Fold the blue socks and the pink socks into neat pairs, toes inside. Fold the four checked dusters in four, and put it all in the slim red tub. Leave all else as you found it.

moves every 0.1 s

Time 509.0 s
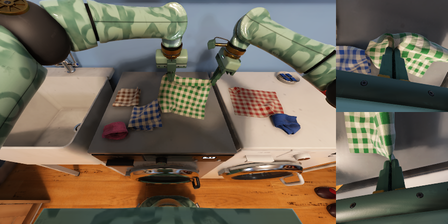C552 R551582360480598507501493600002e600539296 L501576360500597523600500499003e443517305 E500552

R501510519504501500500 L502511518505500500500
R501508515504500500500 L501509515504500499500
R501506511 L501506511503500499500
R500504507502500500500 L501504507503500500500
hold
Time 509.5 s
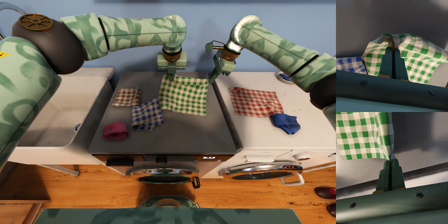C552 R551587368480597511501489599002e596542298 L502581367500596529600500499003e446522306 E500552

R500500500
L499499499
hold
hold
hold
hold
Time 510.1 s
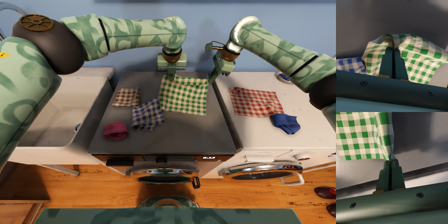C552 R551587368480597512501488599002e596542298 L502581368500595530600500499003e446522306 E500552

R498500496 L497501496498501500500
R495502492 L494504492495502500500
R492505487 L491507487493502500500
R490506484 L489509485492503501500
R491507483499501500500 L489510483491503501500
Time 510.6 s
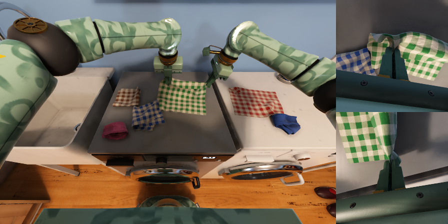C552 R548589363480597512501488599002e599543297 L498584362500598520600501495003e442523307 E500552

R491509483497502499500 L490512483491503501500e491503500
R492510484496504498500 L491513483492503500500e490502500
R493511485495505496500 L492514483493503500500
R494512485495505496500 L493514484494503501500
R493512485495505496500 L494514484494504501500
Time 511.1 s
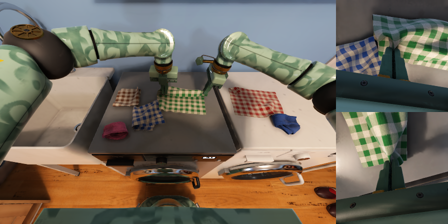C552 R544596355486599506509495600002e599544296 L494592354500600506599501489003e437525307 E500552

R494512484494505497500 L494515483494504500500
R494512484494505497500 L493515484495503500500
R495513484494503498500 L494516485497501500500
R496514484493501499500 L496518486
R496515485494500500500 L497519487
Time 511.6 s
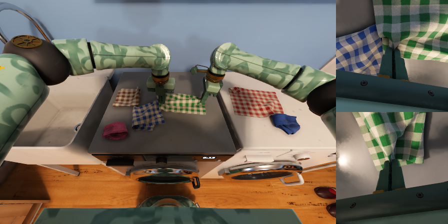C552 R541603347490599496514506599002e597546297 L491601346500600500599500486003e432529307 E500552

R497514488496500500500 L497517490
R498513494500500500500 L498514495
R500510500504500500500 L499511500
R500509503506500500500 L500509503
R500509503506500500500 L500509503
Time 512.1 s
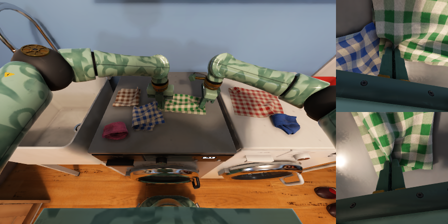C552 R541609345490600499514502599002e598549296 L490608345500600500599500486003e431533308 E500552

R500508502 L500508501
R500507500 L500506500
R500505500 L500505500
R500504500500501500500 L500505500
hold
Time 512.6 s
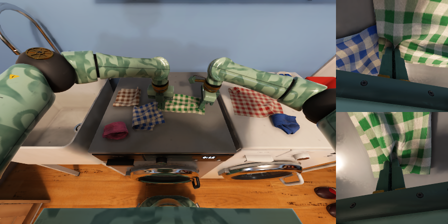C551 R541612346490599502514500599002e599551296 L490610346500600500599500486003e432535308 E500552

hold
R501502499500500500510 L500505500500500500505
R502502497500500500513 L500505499500500500509
R502502495
R502502495499500500507 L501505499499500500515
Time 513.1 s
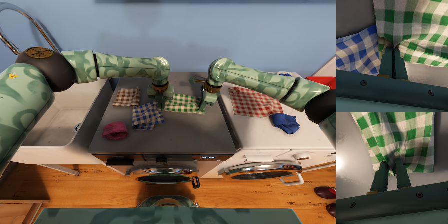C551 R541611344490599502514500599022e600551295 L490609346500600501599500486003e432535308 E500552

R502502495
R503502495500500500508 L501505499500500500521
R503502495 L499504499
R502502495499500499507 L499504499500500499507
R502501495499500499500
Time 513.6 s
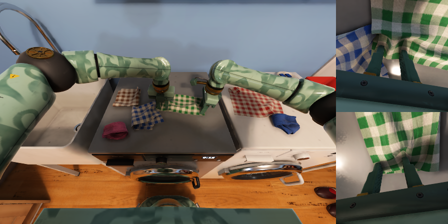C551 R542611342490599502514500599037e602551294 L491609345500600501599500486030e432535308 E500552

R503501495 L499504499
hold
hold
hold
R502501497500499500500 L499504495
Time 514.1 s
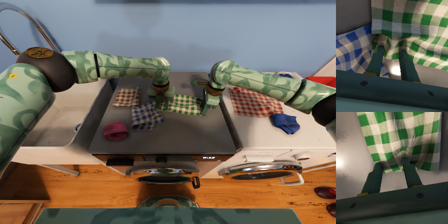C551 R542611341490599502514500599037e603551293 L491609345500600501599500486030e432535308 E500552

R504501494 L500504490499499500500
R505501493499498500500 L501504488499498500500
R505501493499498500500 L501504488499497500500
R505501493500498499500 L501504488
R504501493500498499500 L501504488500498500500
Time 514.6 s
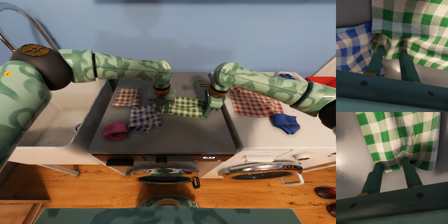C551 R544611337490599502510499599037e606551291 L492609340499600501599501489030e431533308 E500552

R504501493499498500500 L501504487500498499500
R505501493499498500500 L501504487499497499500
R505501493500498500500 L501504488
R505501493500498499500 L502504488499498500500
R505501493499498499500 L502504488499498500500
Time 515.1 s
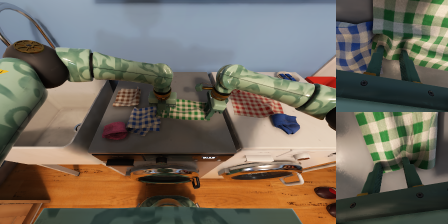C551 R546611334490599501507499600037e608551289 L493610334499600501600501493030e430531308 E500552

R504501494499498500500 L501504488499498499500
R503501496 L500504492499498499500
hold
hold
hold
hold
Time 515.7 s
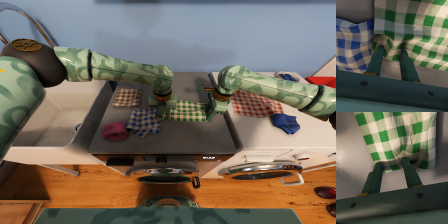C551 R547611333489599501505500600038e610551288 L493610332500600500600500495030e430531308 E500552

R501492499 L500497498
R500484499500501499503 L499490498
R498478501500504499500 L497483499
R495478501499508500500 L494481500
R491483502499513500500 L490484501
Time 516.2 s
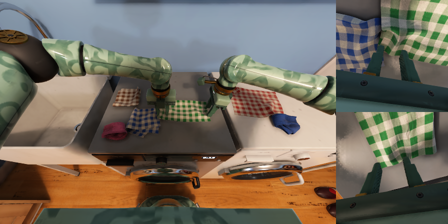C551 R546603333490600501514500599041e609546289 L491603332500600500600500495030e428527307 E500552

R489489504499516499504 L488488502
R488492504499517499500 L487491502
R489492504499518499503 L487491502500499500500
R489491504498518499500 L488490502
R488491504499518499503 L488490502
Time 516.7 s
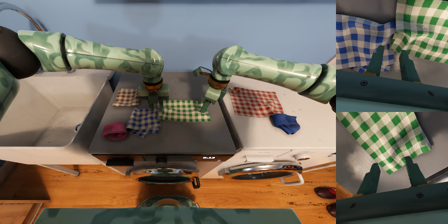C552 R540598336493600502545502589051e604541293 L484598333500600500600500496030e421524305 E500552

R488492504499517499500 L487491502
R488492504499517499503 L487491501
R488491503499518499500 L487491501
R489491503499518499500 L487491502500499500500
R489491504499518500500 L487491502
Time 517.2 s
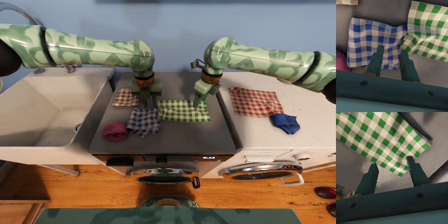C552 R534594338495600502572502570054e598536297 L477593334500600500600500497030e415521303 E500552

R488492504499518500505 L487490502
R488492504499517499500 L487490502
R488492503499517499503 L487491501
R489491504499517499500 L487491501
R489491504499518499503 L487490502500499501500
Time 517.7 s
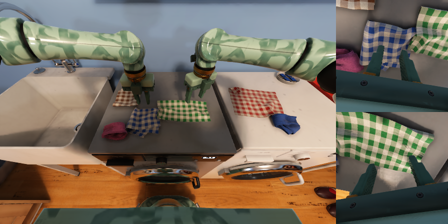C552 R528589341497600502590502543065e591530301 L471588335500600500600500497030e410519300 E500552

R488491504499518499500 L487490502
R488492503499518499500 L487491502500499500500
R488492503499517499500 L487491502
R489491504499517500505 L487491502
R490492503499515500500 L489492501
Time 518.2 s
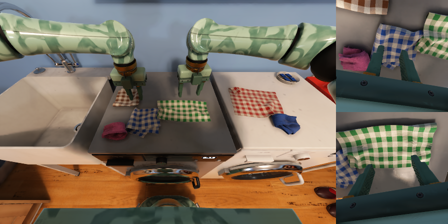C552 R521585343499600500599501512070e583524303 L464583337500600500600500499030e405516298 E500552

R491494502499513500500 L491493501
R494496502500510499500 L494494501
R496497501500507499500 L495496500
hold
hold
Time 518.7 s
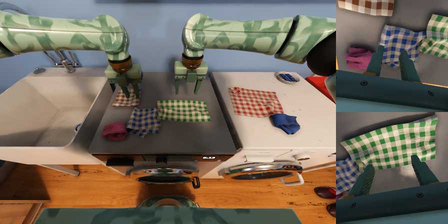C552 R519584344500600500600500499070e579521304 L461581337500600500600500499030e402515296 E500552

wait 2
L500499500
R499503499
R498511499
R498521498
R497528497
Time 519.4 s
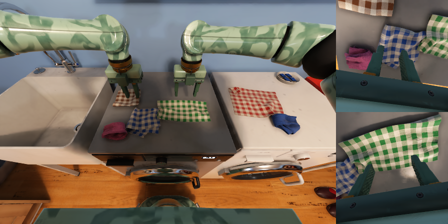C552 R518587344500600500600500499070e579524304 L461581337500600500600500499030e403515296 E500552

R496533497
R496534497
R496532497
R497528497
R498523498
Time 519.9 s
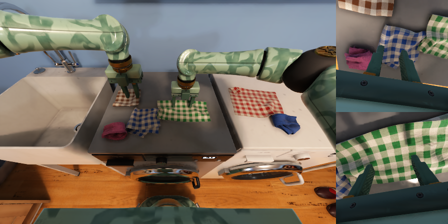C552 R516606342501600500600499499070e577534306 L461581337500600500600500499030e403515296 E500552

R499516499
R500510499
R500507499
R500505500
R500504500
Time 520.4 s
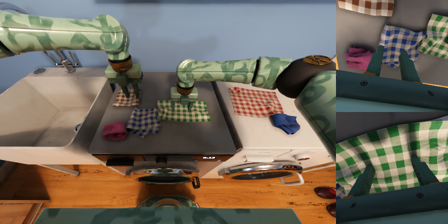C552 R516611342500600500600500499070e576538306 L461581337500600500600500499030e403515296 E500552

hold
R500502499
hold
hold
R500503499
R500505499
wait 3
R498505499499500501490
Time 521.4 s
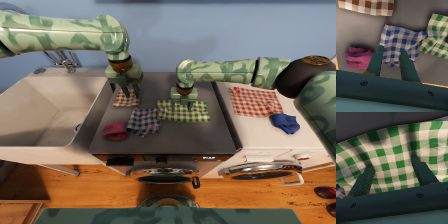C551 R516612342501600500600499499070e576538306 L461581337500600500600500499030e403516297 E500552

R496505499499500501490
R494504499500500501490
R493504499500500501490
R493504499500500501490
R494504499499500501490
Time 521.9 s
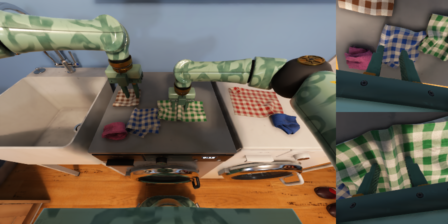C551 R513612342501600501600499499040e574538307 L461581337500600500600500499030e403515297 E500552

R494504499499500501490
R494504499500500501490 L500500500
hold
hold
hold
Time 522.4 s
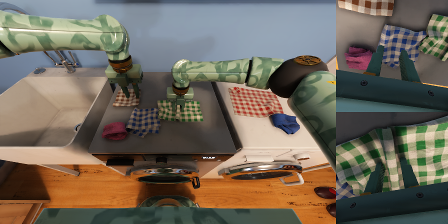C551 R512612342500600501600500499031e573538307 L461581337500600500600500499030e403515297 E500552

R497504499499500501492
R495504499499500501490
R495504499500500500490
R495503499500500500490
R495503499500500501493
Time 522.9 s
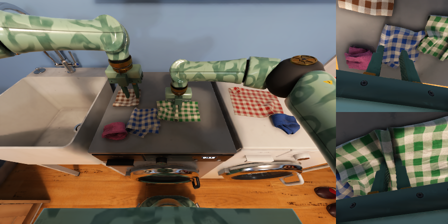C551 R510612342501600500600499499012e571538307 L461581337500600500600500499030e403515296 E500552

R495503499500500501493
R495503499500500500494
R495503499499500500494
R497503499499500501494
R498503499
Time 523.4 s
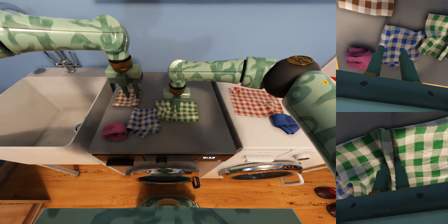C551 R508612342500600500600500499011e569539307 L461581337500600500600500499030e403515296 E500552

hold
R499503499500500500500
hold
L499499500
R499500499 L495496498
R498496499 L489493496
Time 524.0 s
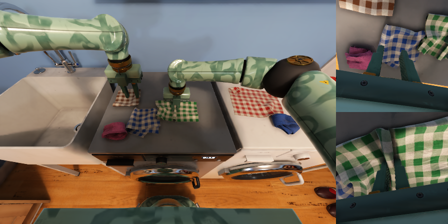C551 R508612342500600500600500499011e569539307 L460581337500600500600500499030e402515296 E500552

R498491499 L483489494
R498487499 L480486493
R499486499 L478484492
R498486499 L477485492
R497485500 L477486492
